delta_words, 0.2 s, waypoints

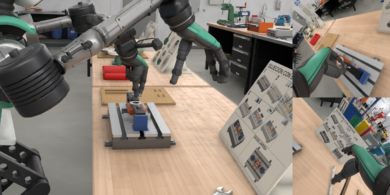R 124 179 814, -1 100 1, 92 0 40, 96, tips 15 -12 123, 21 106 124, 4 106 125, -13 107 122, -28 104 102. L -14 294 1101, -1 100 0, -37 0 -93, 5, tips 15 -32 124, 16 -59 126, 6 -45 63, -10 -43 56, -22 -42 51. Base. Camera 437, 1 27 96, 100 -4 0

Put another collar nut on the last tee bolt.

R right 0 L down 1 close 5t501489497i502512496m500500500r500500500l500500500
